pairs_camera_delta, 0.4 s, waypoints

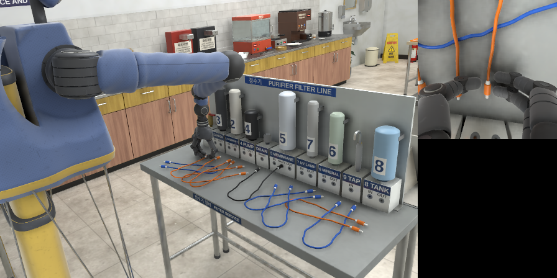R -18 94 1920, 7 92 37, -76 -19 62, 22, tips 0 -23 159, 15 21 160, -15 22 160. Camera 788, -8 -93 -36

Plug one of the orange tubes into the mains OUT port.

position x=+0 y=+10 z=+4 rotation rx=+0.1 ry=-0.2 rz=-0.1 grip=+1 thumb thumb_x=+0 thumb_y=+0 thumb_z=+0 index index_x=+0 index_y=+1 index_z=+0 middle middle_x=+0 middle_y=+0 middle_z=+0
